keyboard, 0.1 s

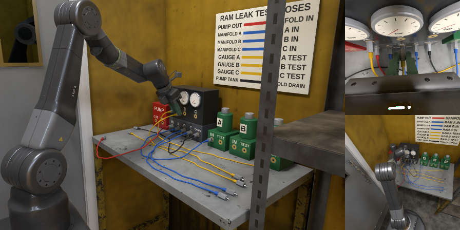R 23 248 1116, 41 85 33, 63 0 -78, 14. Base. Camera 376, 0 23 97, 100 0 0

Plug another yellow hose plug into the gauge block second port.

> d3 w3 x14
